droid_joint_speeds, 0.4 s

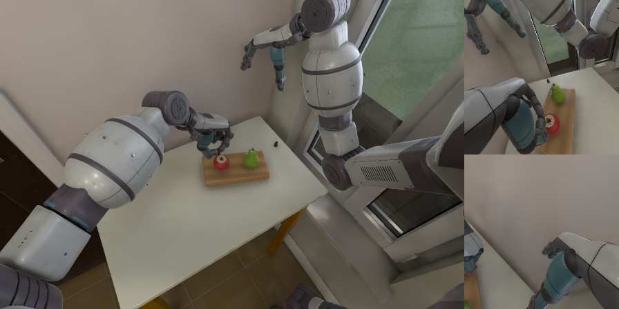R joints 42 20 15 130 25 -115 2, 592 -361 278, 0 0 -100, 100 0 0, 119, tips 21 -14 152, 30 130 154, 6 130 155. L joints 82 25 -78 99 86 -61 -20, 564 -145 108, -19 -1 -98, -2 100 0, 0, tips 24 -42 133, 28 -69 136, 9 -56 79. Torso joints 489. Camera 229 197 723, 38 -47 -79, -72 -69 6

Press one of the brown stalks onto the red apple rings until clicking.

[0.00, 0.00, 0.00, 0.00, 0.00, 0.00, 0.00, 0.00, 0.000, 0.000, 0.000, 0.000, 0.000, 0.000, 0.000, 0.000, 0.000, 0.00, -0.01, -0.01, 0.04, -0.02, -0.02, 0.02, 1.00, 0.000, 0.000, 0.000, 0.000, 0.000, 0.000, 0.000, 0.000, 0.000, 0.000]
